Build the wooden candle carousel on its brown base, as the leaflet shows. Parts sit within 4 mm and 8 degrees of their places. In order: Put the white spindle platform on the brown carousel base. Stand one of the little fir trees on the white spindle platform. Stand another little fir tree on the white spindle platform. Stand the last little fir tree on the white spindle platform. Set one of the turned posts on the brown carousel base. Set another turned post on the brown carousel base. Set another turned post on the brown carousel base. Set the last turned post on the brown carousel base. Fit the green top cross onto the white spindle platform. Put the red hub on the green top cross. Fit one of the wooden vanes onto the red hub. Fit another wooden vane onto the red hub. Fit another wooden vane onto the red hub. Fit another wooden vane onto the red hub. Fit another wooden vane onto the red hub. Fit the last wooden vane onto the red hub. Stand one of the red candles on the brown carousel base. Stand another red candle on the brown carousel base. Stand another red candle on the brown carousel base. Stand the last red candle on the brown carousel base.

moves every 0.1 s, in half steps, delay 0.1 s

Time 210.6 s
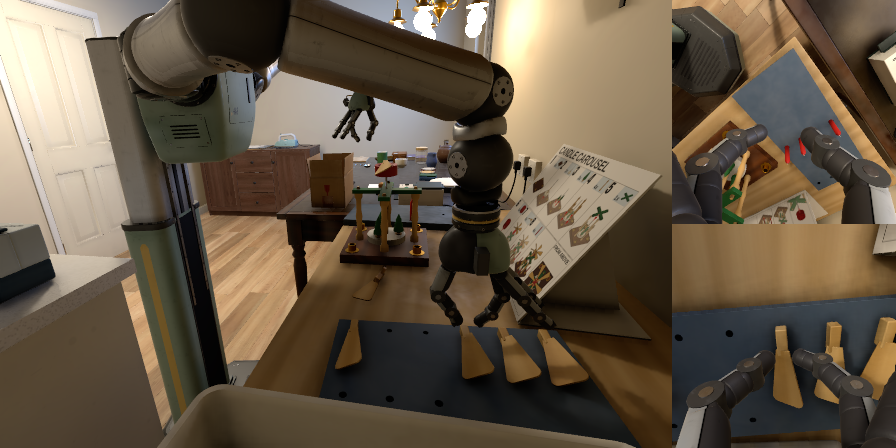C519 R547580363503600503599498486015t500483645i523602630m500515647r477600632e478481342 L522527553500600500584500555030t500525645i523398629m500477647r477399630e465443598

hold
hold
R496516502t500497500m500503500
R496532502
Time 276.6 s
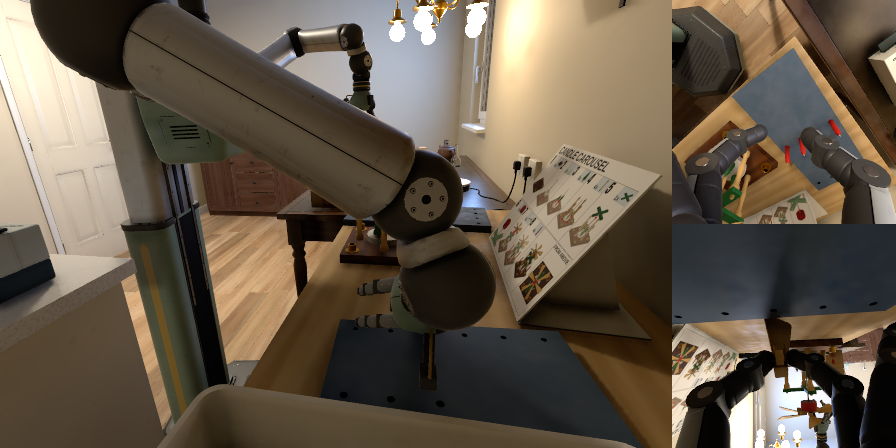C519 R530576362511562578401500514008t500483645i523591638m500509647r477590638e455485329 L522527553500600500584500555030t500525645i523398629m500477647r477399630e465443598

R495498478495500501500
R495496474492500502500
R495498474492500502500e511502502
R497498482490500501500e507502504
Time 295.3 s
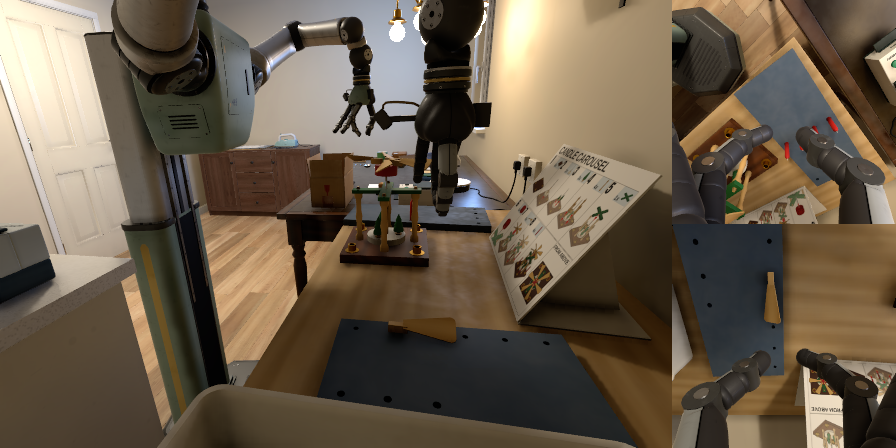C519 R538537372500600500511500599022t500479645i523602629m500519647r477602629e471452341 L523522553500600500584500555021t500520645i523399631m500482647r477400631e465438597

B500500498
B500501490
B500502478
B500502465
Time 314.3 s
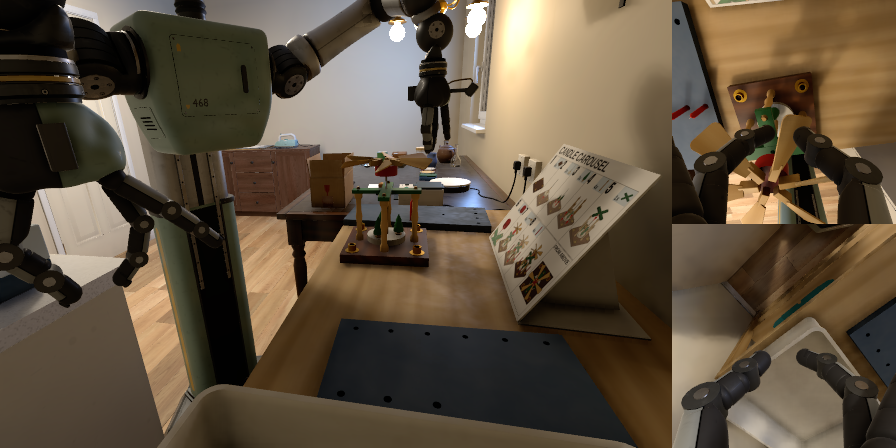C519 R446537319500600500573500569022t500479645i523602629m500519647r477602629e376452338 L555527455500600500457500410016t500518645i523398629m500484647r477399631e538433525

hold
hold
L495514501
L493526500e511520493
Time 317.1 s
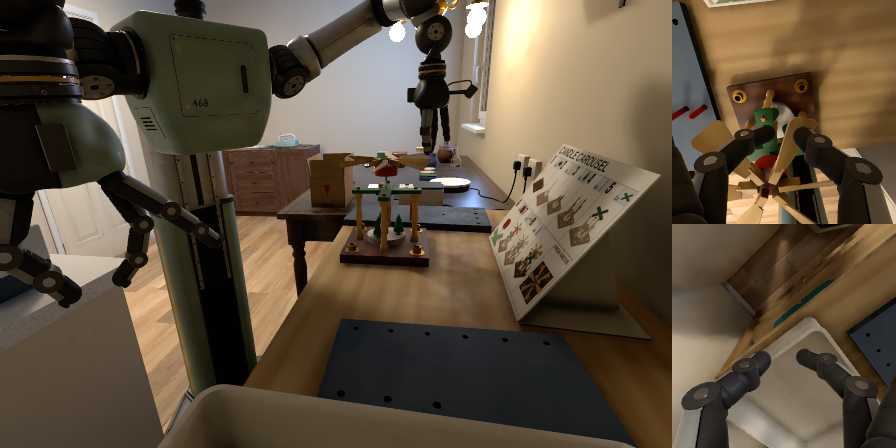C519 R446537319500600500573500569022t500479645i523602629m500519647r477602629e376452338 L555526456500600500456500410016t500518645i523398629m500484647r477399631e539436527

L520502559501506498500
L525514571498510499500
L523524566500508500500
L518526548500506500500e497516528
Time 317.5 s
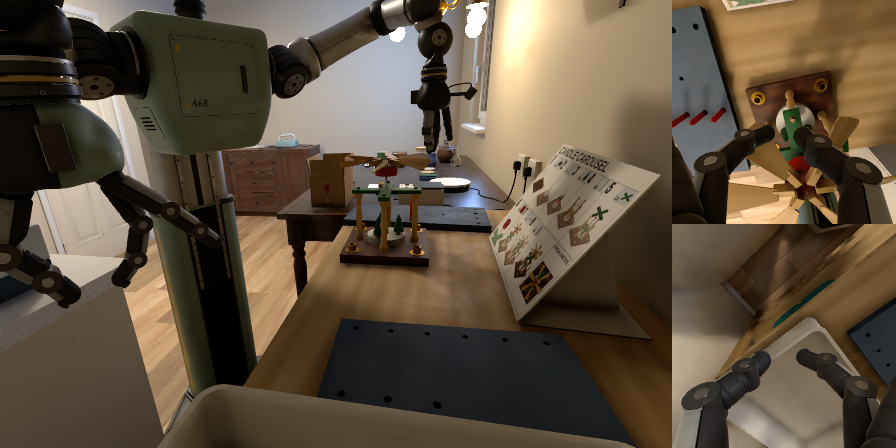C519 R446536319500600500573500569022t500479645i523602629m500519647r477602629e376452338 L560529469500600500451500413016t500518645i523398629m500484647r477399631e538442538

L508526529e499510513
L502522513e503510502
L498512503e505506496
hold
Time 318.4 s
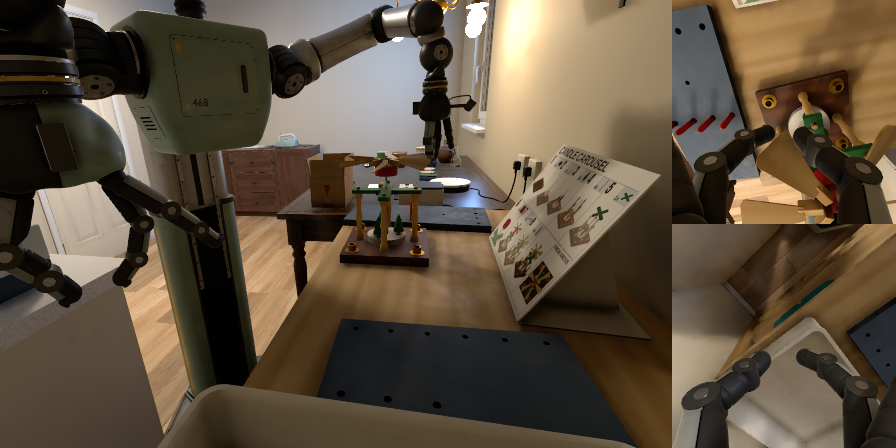C519 R446537319500600500573500569022t500479645i523602629m500519647r477602629e376452338 L561535473500600500450500413016t500518645i523398629m500484647r477399631e539445541

L497510505
L497506505
L497500505
L497498505
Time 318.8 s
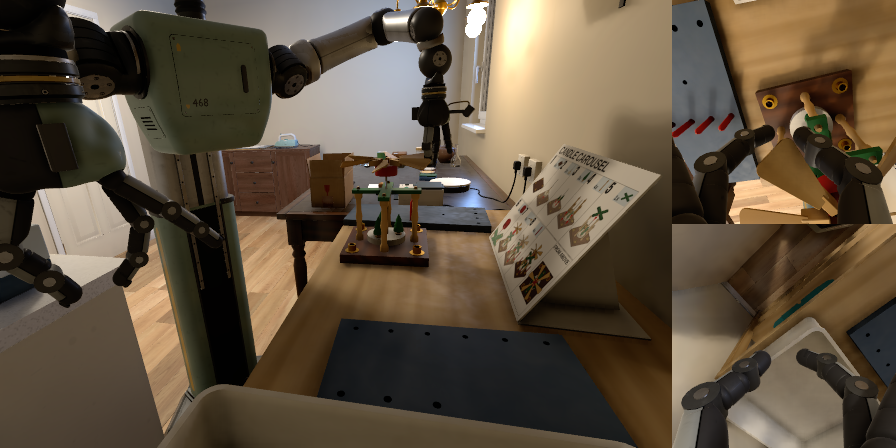C519 R447537319500600500573500569022t500479645i523602629m500519647r477602629e376452338 L561538474500600500450500413016t500518645i523398629m500484647r477399631e539446542

L497498505
L497498505
L496498507
L496498507
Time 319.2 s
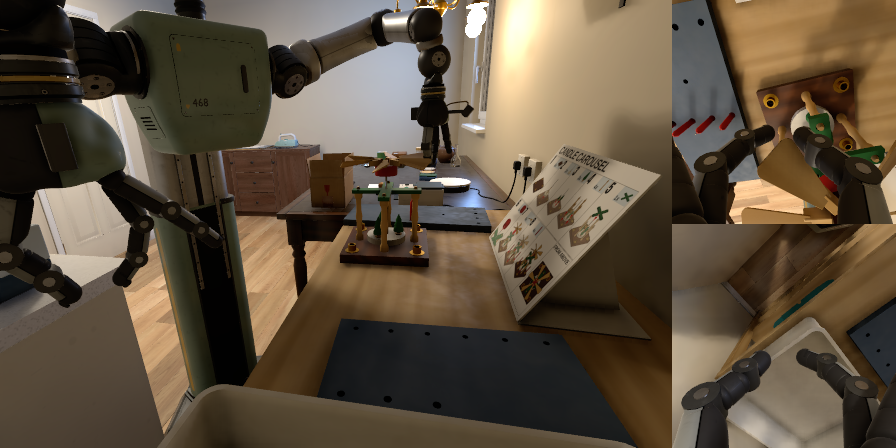C519 R446537319500600500573500569022t500479645i523602629m500519647r477602629e376452338 L561537475500600500450500413016t500518645i523398629m500484647r477399631e538446543

L497498505
hold
L498500503
hold
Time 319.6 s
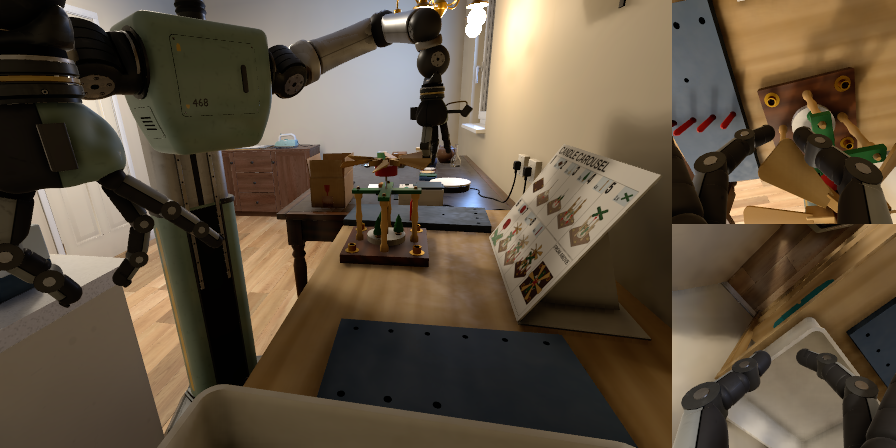C519 R446537319500600500573500569022t500479645i523602629m500519647r477602629e376452338 L560537476500600500450500413016t500518645i523398629m500484647r477399631e538446544

hold
L498498503
L497498505
L497498505
L497498505
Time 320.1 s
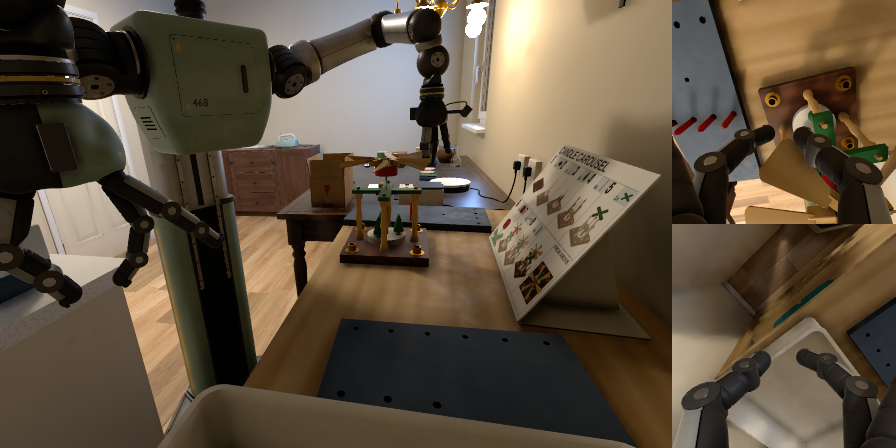C519 R446537319500600500573500569022t500479645i523602629m500519647r477602629e376452338 L560537476500600500450500413016t500518645i523398629m500484647r477399631e538447544

hold
hold
hold
L498498503
L499498506
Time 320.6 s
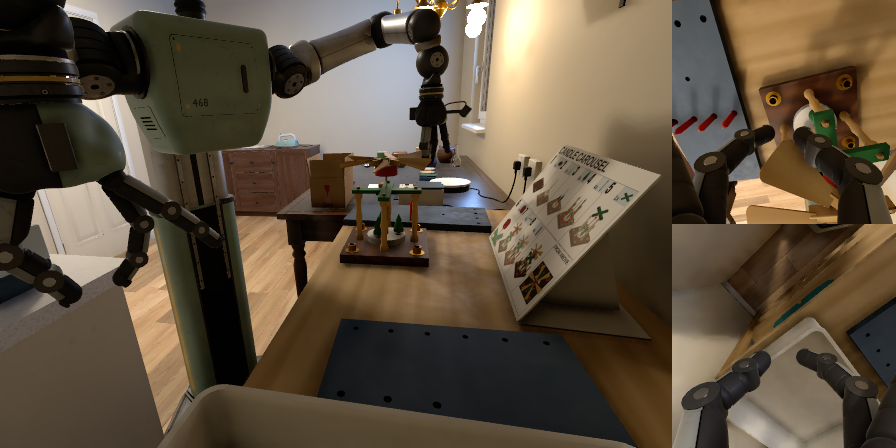C519 R446537319500600500573500569022t500479645i523602629m500519647r477602629e376452338 L560537477500600500450500413016t500518645i523398629m500484647r477399631e538447545

L498498508
hold
hold
L498500503
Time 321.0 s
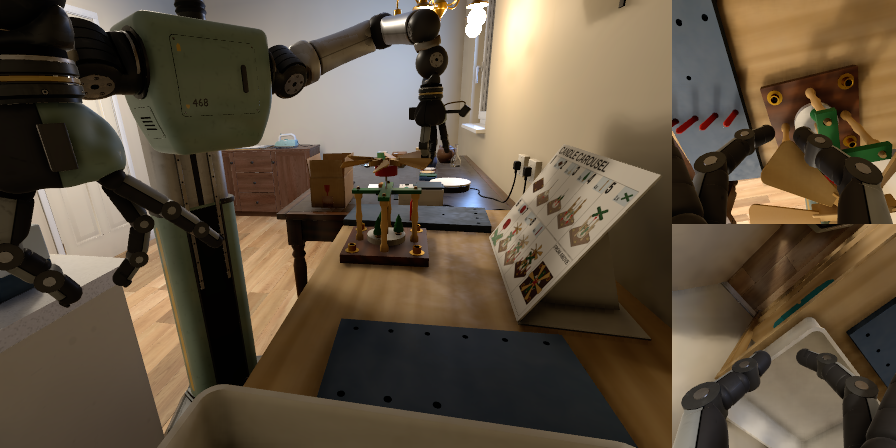C519 R446536319500600500573500569022t500479645i523602629m500519647r477602629e376452338 L560537478500600500450500413016t500518645i523398629m500484647r477399631e538447546

hold
L497498501
hold
L498498503
L497498505
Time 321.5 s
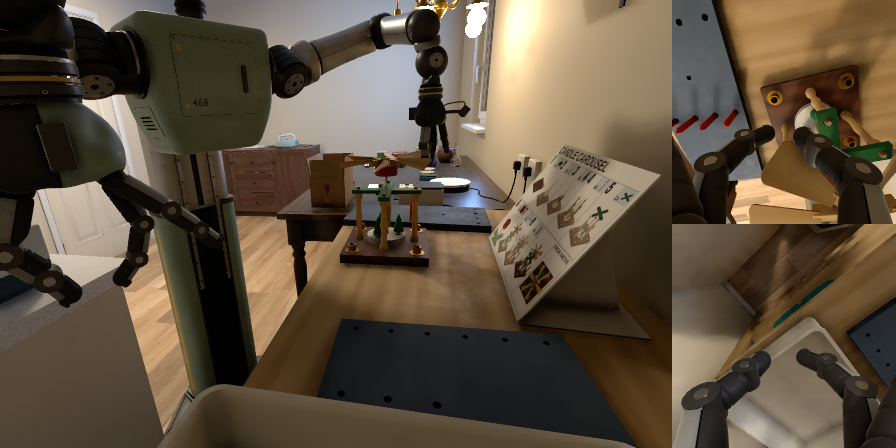C519 R446537319500600500573500569022t500479645i523602629m500519647r477602629e376452338 L560537478500600500450500413016t500518645i523398629m500484647r477399631e538448546

L497498505
hold
L498500503
hold
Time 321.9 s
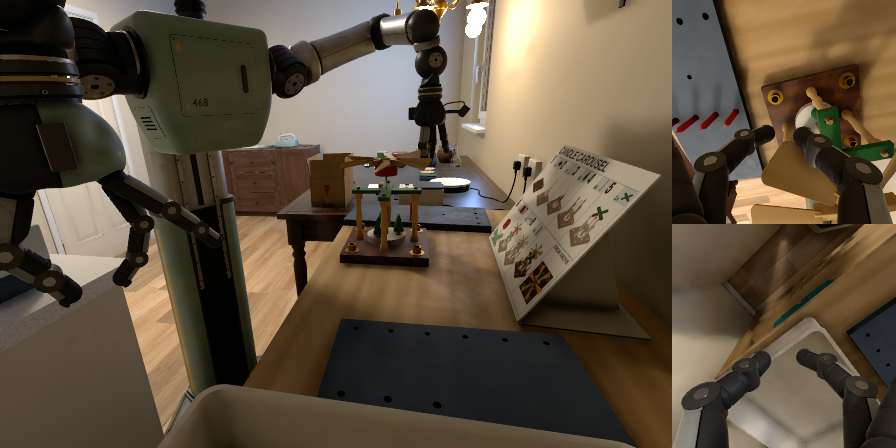C519 R446537319500600500573500569022t500479645i523602629m500519647r477602629e376452338 L560538479500600500450500413016t500518645i523398629m500484647r477399631e537448546

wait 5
L498498499
L500498493
L502498489
L501498487
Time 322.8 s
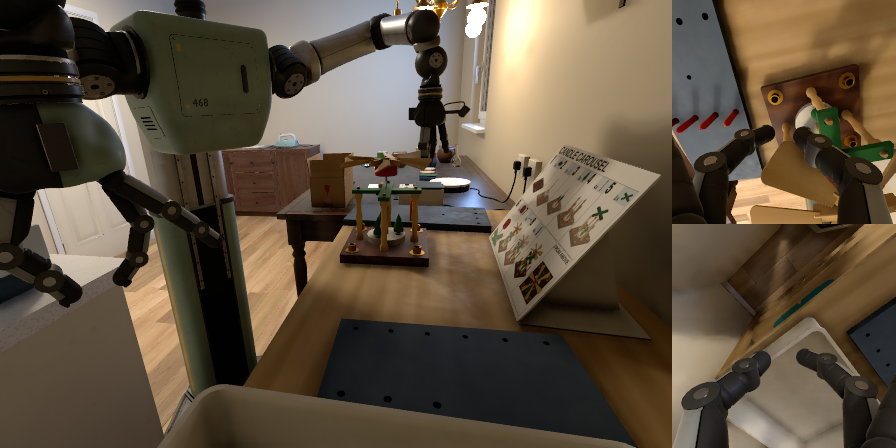C519 R446536319500600500573500569022t500479645i523602629m500519647r477602629e376452338 L560538478500600500450500413016t500518645i523398629m500484647r477399631e538448545

L502496485
L502492485
L503484488
L501474491
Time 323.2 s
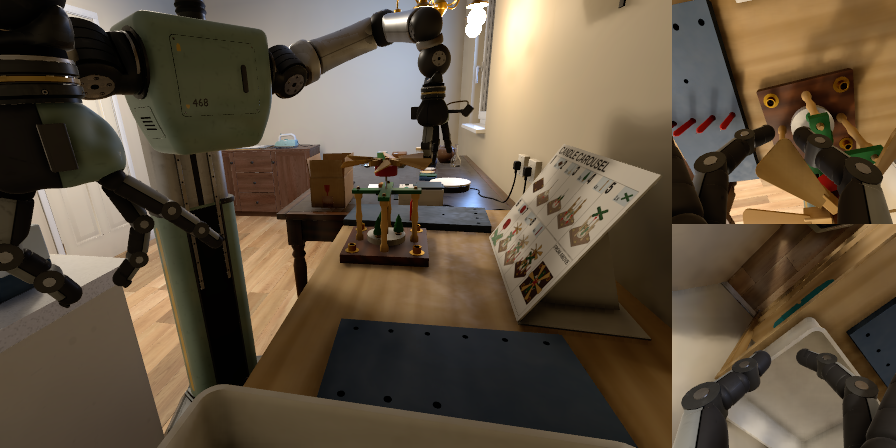C519 R447537319500600500573500569022t500479645i523602629m500519647r477602629e376452338 L561537474500600500450500413016t500518645i523398629m500484647r477399631e539445541

L500464496
L498462499
L497476501
hold
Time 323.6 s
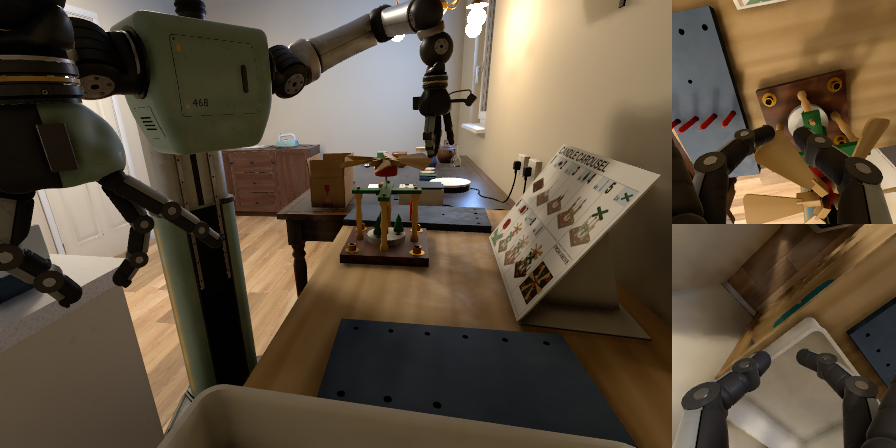C519 R446536319500600500573500569022t500479645i523602629m500519647r477602629e376452338 L561530473500600500450500413016t500518645i523398629m500484647r477399631e538443541

hold
hold
L514504516502502504500t500503500m500496500
L531512533505504508500t500505500m500495500e503500490
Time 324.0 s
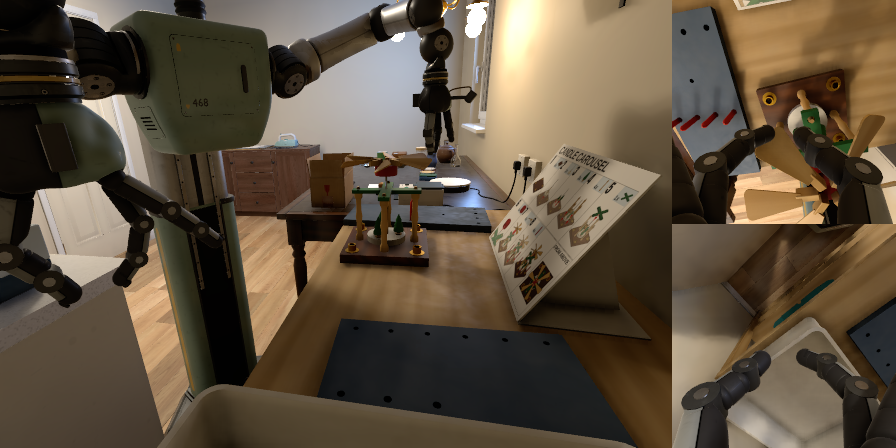C519 R446537319500600500573500569022t500479645i523602629m500519647r477602629e376452338 L562530473500600500450500413016t500518645i523398629m500484647r477399631e538443541

L546532547509508512500e509500477
L556550555513514517500
L549566562518516520500
L529570564518516520500
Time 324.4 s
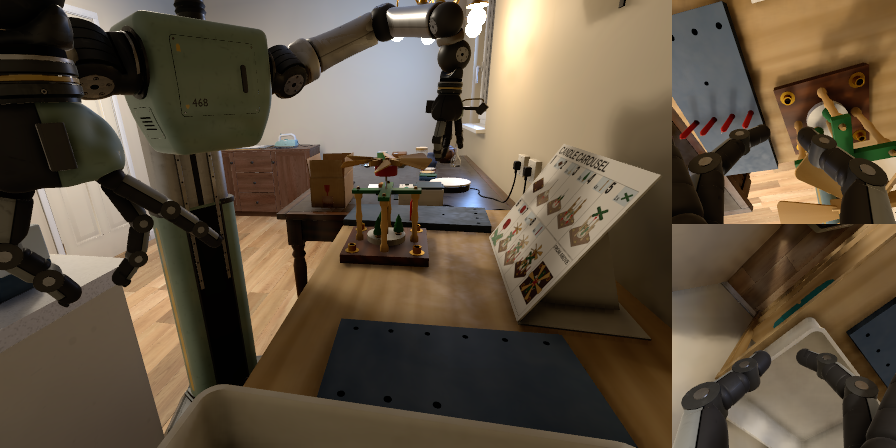C519 R446536319500600500573500569022t500479645i523602629m500519647r477602629e376452338 L572538484489599509443501418025t500522645i523398629m500479647r477399631e541445534

L502572567518516520500
L476570567520516521500
L455566566521516520500
L449562558517516518500
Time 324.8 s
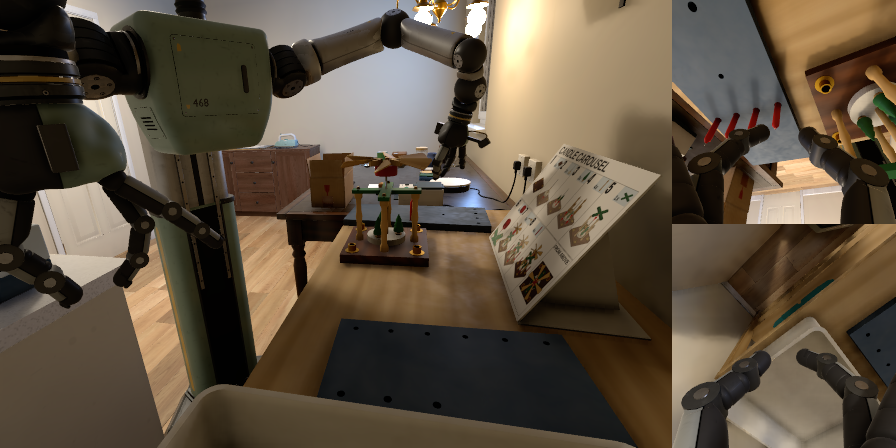C519 R447536319500600500573500569022t500479645i523602629m500519647r477602629e376452338 L571554498475593525434502425026t500523645i523398629m500479647r477399631e546453529

L454556545513512513500
L468546530509506508500
L480538518507504504500
L489530510
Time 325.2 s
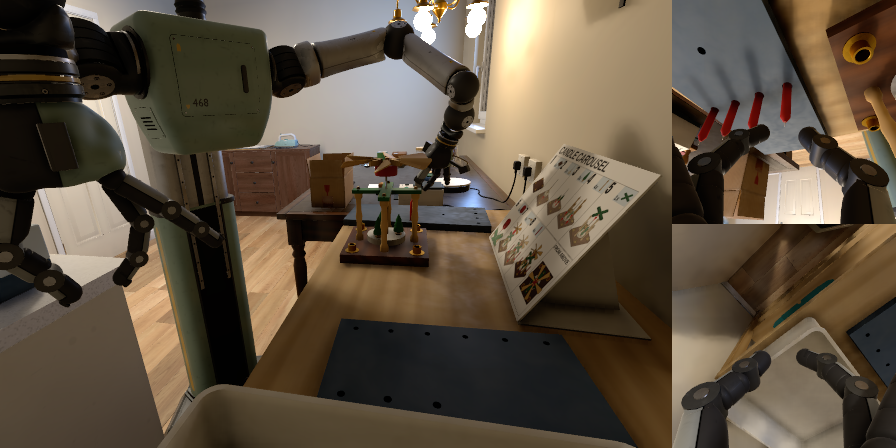C519 R446536319500600500573500569022t500479645i523602629m500519647r477602629e376452338 L562566507469588536428502431026t500523645i523398629m500479647r477399631e547459527

L495514504
hold
hold
hold
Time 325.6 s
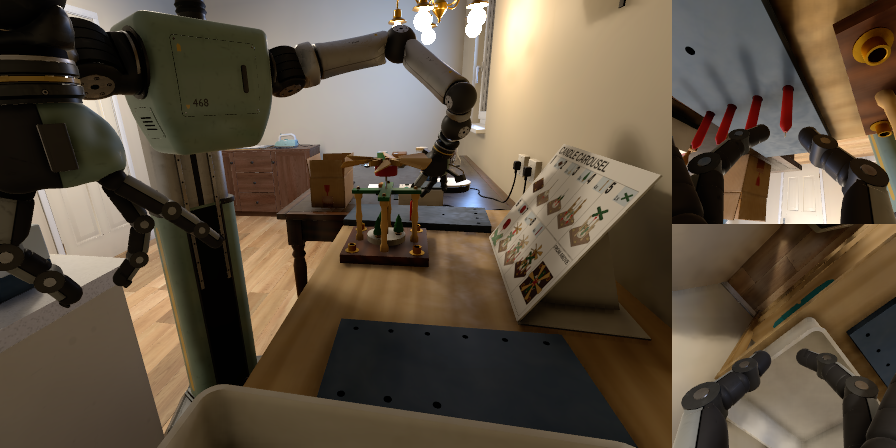C519 R447537319500600500573500569022t500479645i523602629m500519647r477602629e376452338 L562569508469588537427503431026t500523645i523398629m500479647r477399631e548460527

hold
hold
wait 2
L491512506498500499500
L483526513
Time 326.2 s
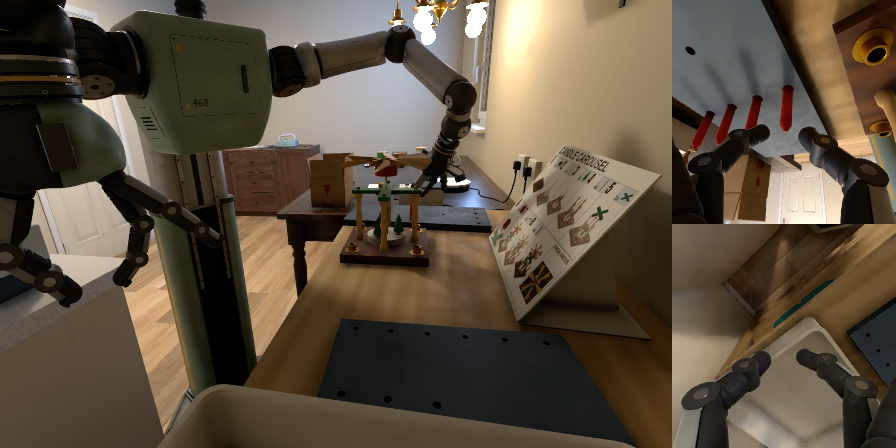C519 R447537319500600500573500569022t500479645i523602629m500519647r477602629e376452338 L562569508469588536427503431026t500523645i523398629m500479647r477399631e548460527

L481532516
L483532516
L487528513
L493518508
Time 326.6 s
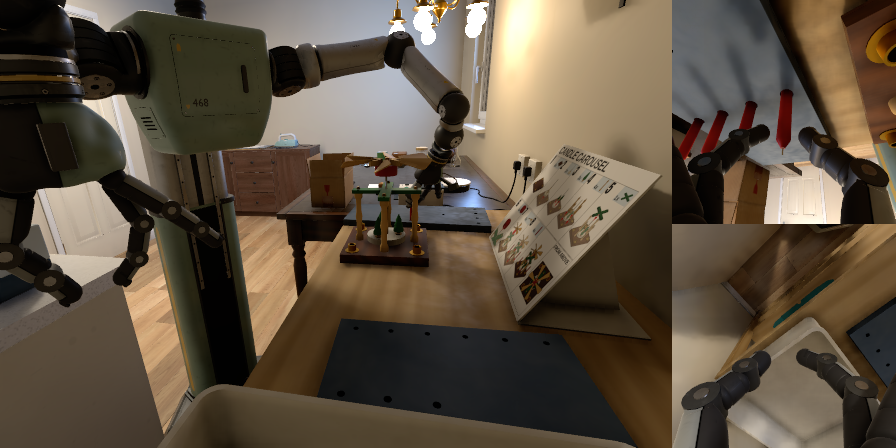C519 R447536319500600500573500569022t500479645i523602629m500519647r477602629e376452338 L558577512469588536427503431026t500523645i523398629m500479647r477399631e548464530

L495508504
hold
hold
hold
Lt500496500m500504500r500498498
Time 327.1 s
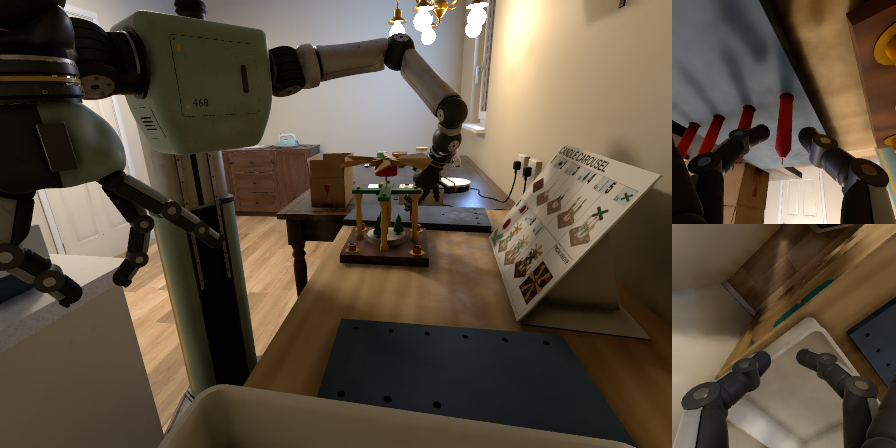C519 R446536319500600500573500569022t500479645i523602629m500519647r477602629e376452338 L558578512469588536427503431026t500523645i523398629m500479647r477399631e548465530

Lt500495500m500505500
Lt500495500m500505500
Lt500495500m500505500r500498498
Lt500495500m500505500
Lt500495500m500505500
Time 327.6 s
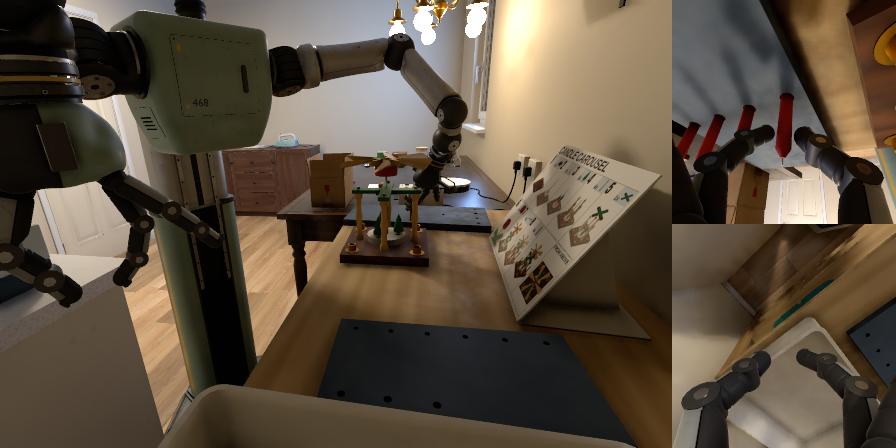C519 R447537319500600500573500569022t500479645i523602629m500519647r477602629e376452338 L558578512469588536427503431015t500517645i523398629m500485647r477399631e548465530

Lt500495500m500505500
Lt500498499m500504498r500498498
Lt500496498i500502502m500508496r500501500
Lt500496498i500506505m500509496r500504503
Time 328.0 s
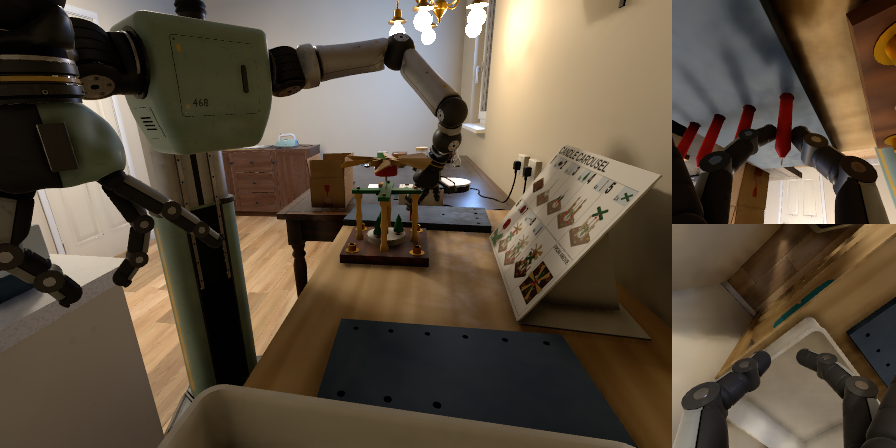C519 R446536319500600500573500569022t500479645i523602629m500519647r477602629e376452338 L558578512469588536427503431011t500515645i523398629m500487647r477400631e548465530

L497492501t500494498i500508506m500509497r500505504
L497482501i500507506r500503503
L499472502i500506505r500501501
L499466502i500507504r500501500
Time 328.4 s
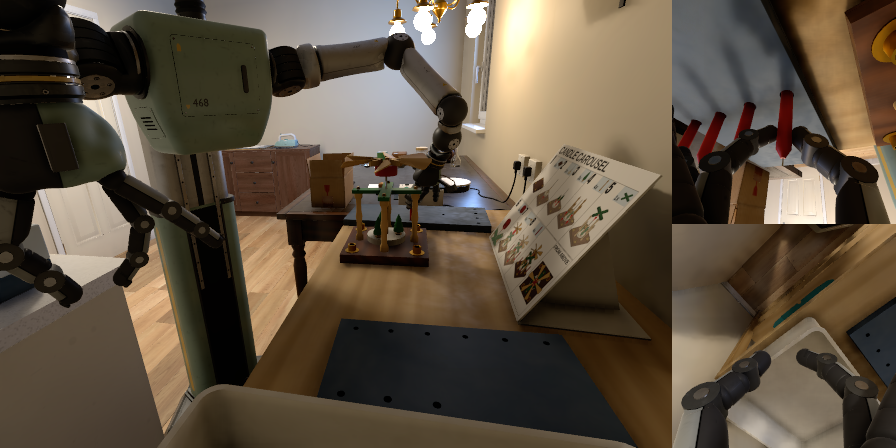C519 R447537319500600500573500569022t500479645i523602629m500519647r477602629e376452338 L558575512469588536427503431010t500515645i523405636m500487647r477407638e547463532

L504462493i500504503r500501501
L514464481
L532468459500502500500i500497498r500504502
L551474435500504500500r500502501
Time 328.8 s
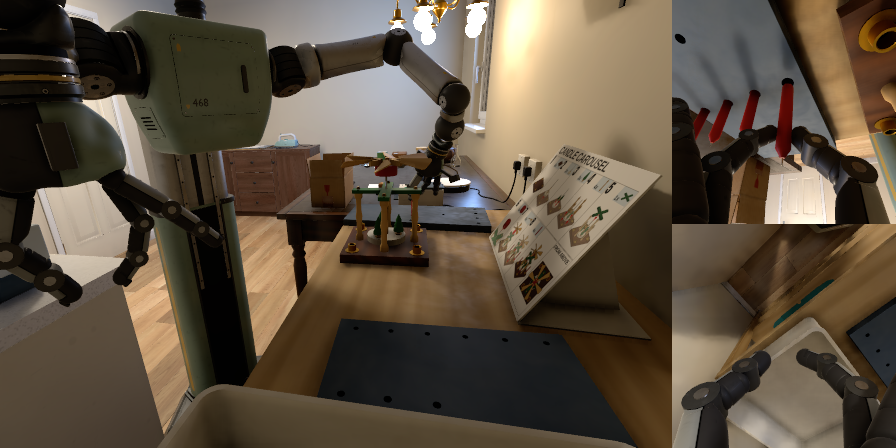C519 R446536319500600500573500569022t500479645i523602629m500519647r477602629e376452338 L559569510469588536427503431010t500515645i523411640m500487647r477408638e547461531

L554480416500506500500
L541486406500508500500r500503502e508496383
L520488398500508500500e500494381
L501488395500508500500e492496390
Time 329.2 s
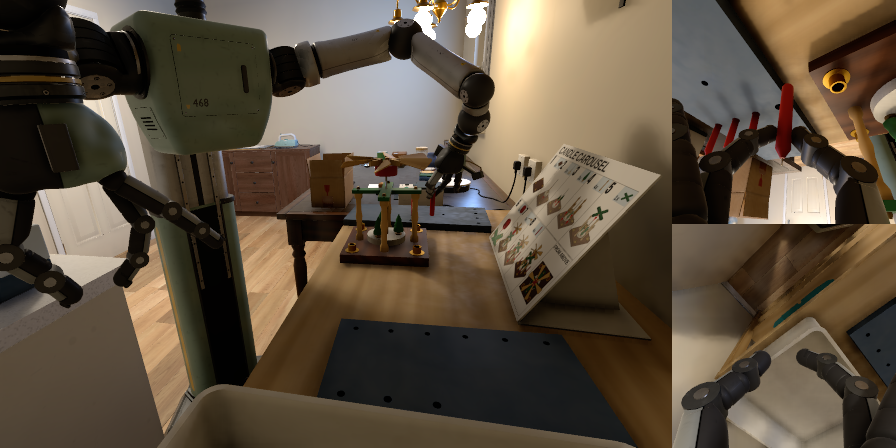C519 R447537319500600500573500569022t500479645i523602629m500519647r477602629e376452338 L571564490471588537424502435009t500515645i523409639m500487647r477412640e549459504

L486492393500508500500e486500393
L477496395500508500500e480502399
L470496395498508499500e475500403
L464498401498506499500e472504408
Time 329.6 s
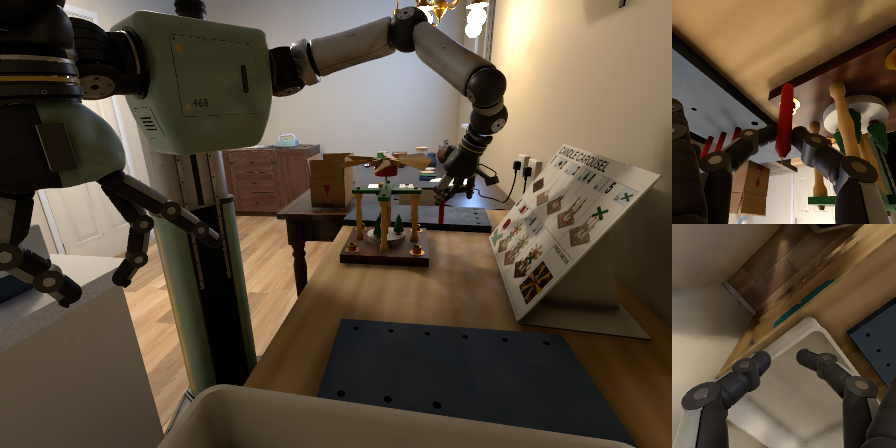C519 R446537319500600500573500569022t500479645i523602629m500519647r477602629e376452338 L568563466473588539420503440009t500515645i523409638m500487647r477414642e545458483

L455500405500506500500
L443504409500506500500
L437506438498506499500e476500450
L435510479498504499500e492488490
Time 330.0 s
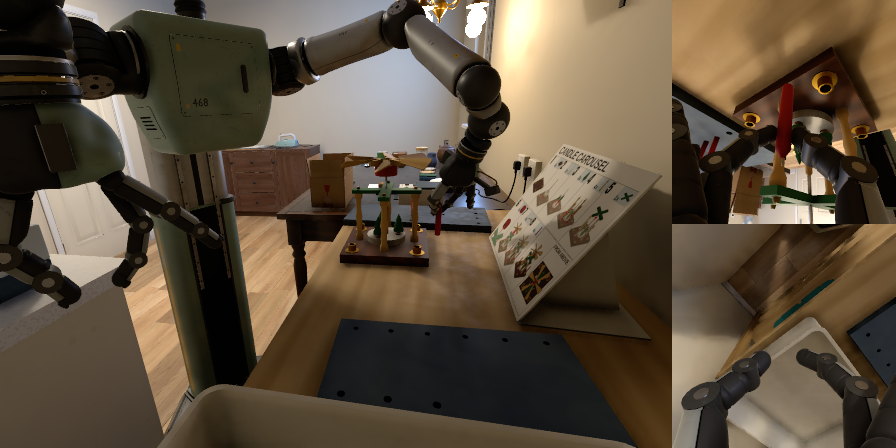C519 R446537319500600500573500569022t500479645i523602629m500519647r477602629e376452338 L557564445475588541417503444009t500515645i523409638m500487647r477414642e539458469

L447514506498502499500
L467518513
L482514510499500502500
L493506503
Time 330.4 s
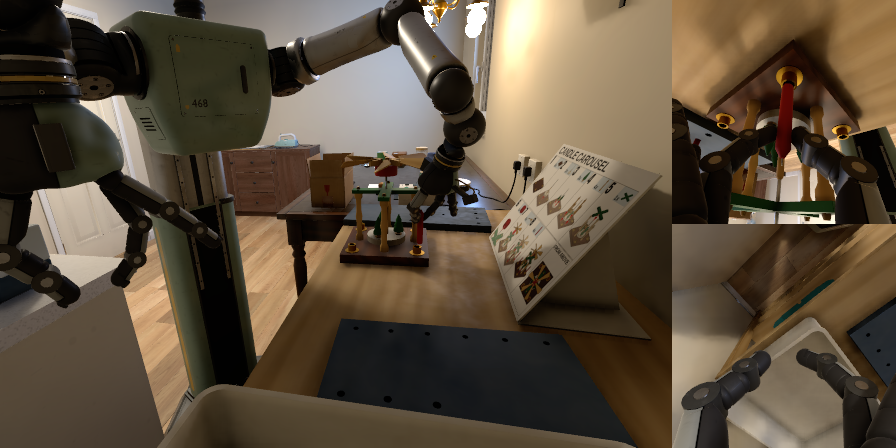C519 R446536319500600500573500569022t500479645i523602629m500519647r477602629e376452338 L548567445477588541416503445009t500515645i523409638m500487647r477414642e540458472

hold
hold
hold
hold
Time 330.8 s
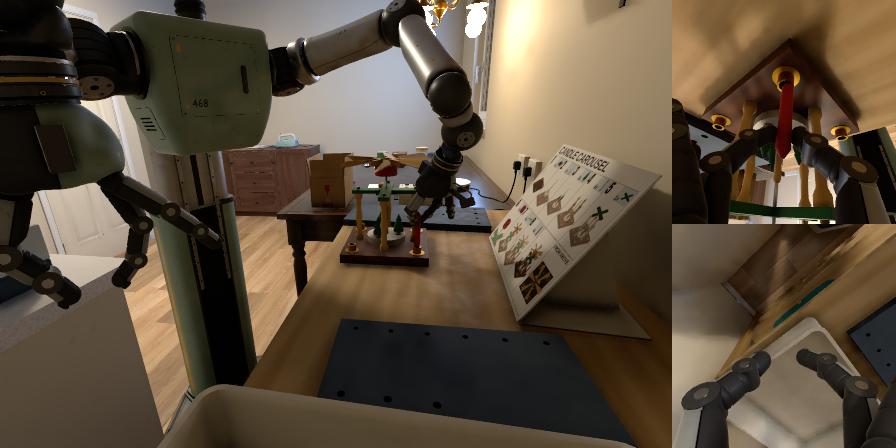C519 R446537319500600500573500569022t500479645i523602629m500519647r477602629e376452338 L547568445476588541416503445009t500515645i523409638m500487647r477414642e540458471

hold
L500500507
hold
hold
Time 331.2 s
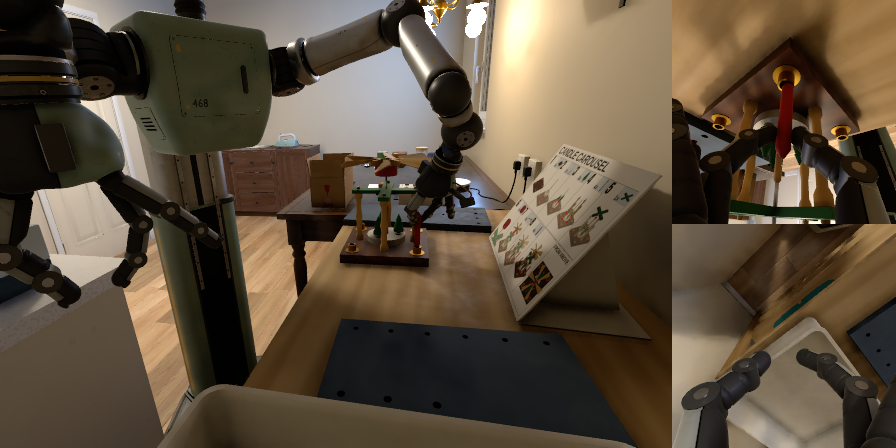C519 R446537319500600500573500569022t500479645i523602629m500519647r477602629e376452338 L547568445476588541416503445009t500515645i523409638m500487647r477414642e540458472

hold
L500500504
L501502505
L501504505
L501504503
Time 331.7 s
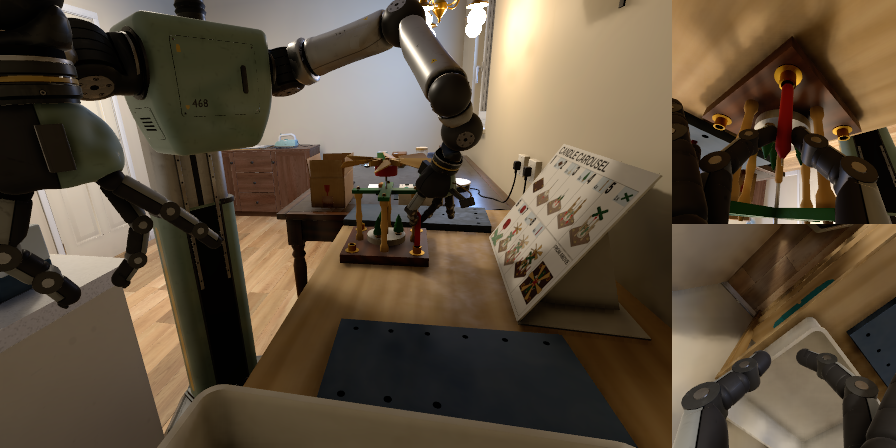C519 R446537319500600500573500569022t500479645i523602629m500519647r477602629e376452338 L548568446476588541416503445009t500515645i523409638m500487647r477414642e541458472

L499506502
L498506503
hold
hold
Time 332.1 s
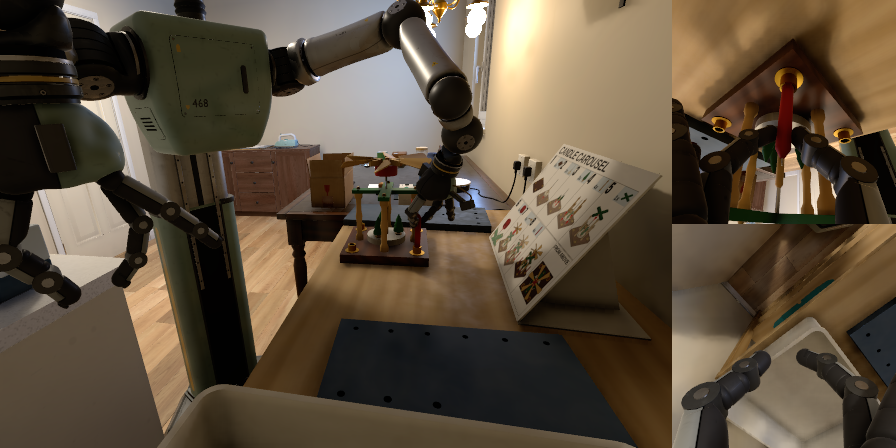C519 R446537319500600500573500569022t500479645i523602629m500519647r477602629e376452338 L548569446476588541416503445009t500515645i523409638m500487647r477414642e541459472

hold
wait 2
L497498501
hold
hold
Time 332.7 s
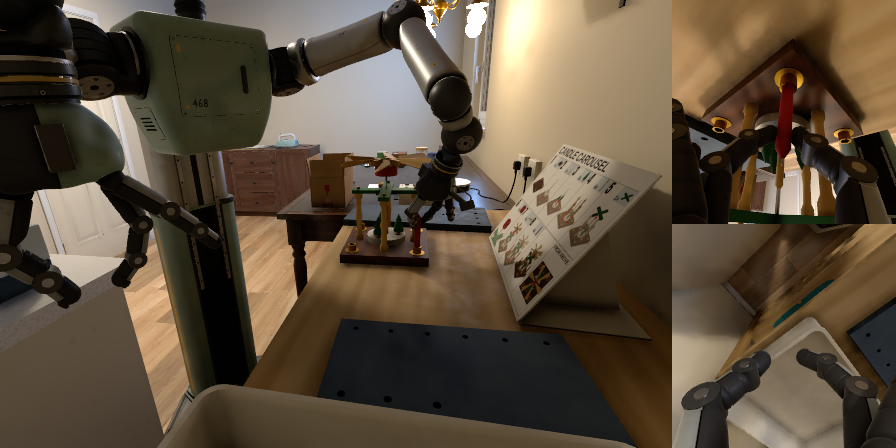C519 R446537319500600500573500569022t500479645i523602629m500519647r477602629e376452338 L547569446476588541416503445009t500515645i523409638m500487647r477414642e541459472

hold
L501500503
L501504503
L498512503
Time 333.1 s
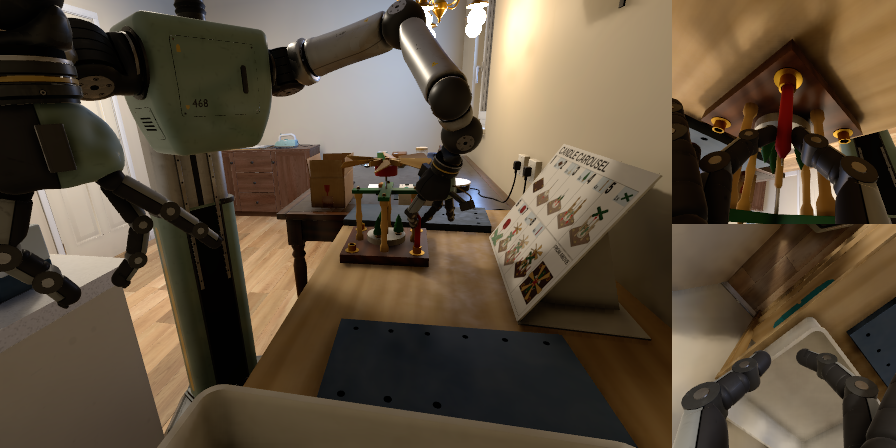C519 R446537319500600500573500569022t500479645i523602629m500519647r477602629e376452338 L548570446476588541416503445009t500515645i523409638m500487647r477414642e541459472

L498516503
L499514502
L501508503
L500504504
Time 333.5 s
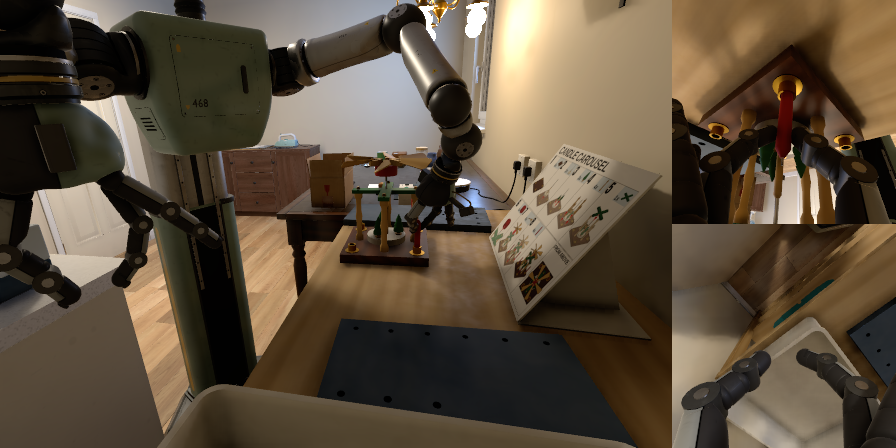C519 R446537319500600500573500569022t500479645i523602629m500519647r477602629e376452338 L548573446476588541416503445009t500515645i523409638m500487647r477414642e541462471

L498500503
hold
hold
Lt500497499m500505498
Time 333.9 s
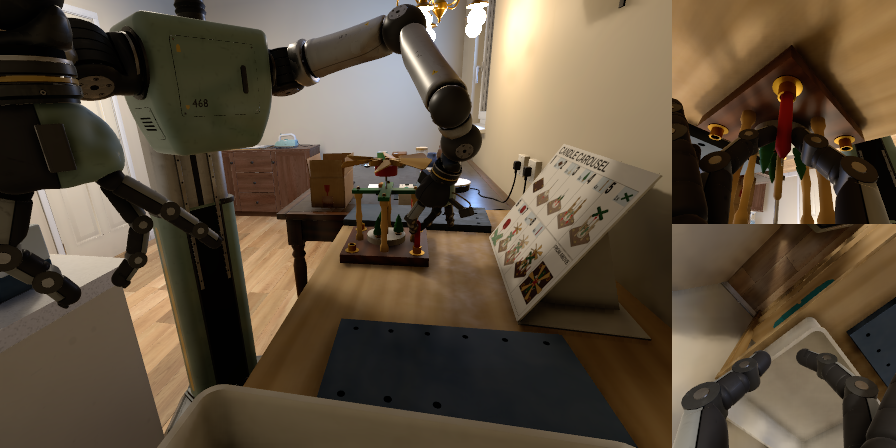C519 R446537319500600500573500569022t500479645i523602629m500519647r477602629e376452338 L547573446476588541416503445009t500515645i523409638m500487647r477414642e541462471

L501500503t500499500m500501500
Lt500501500m500499500
L498500503t500501500
Lt500502500m500499500
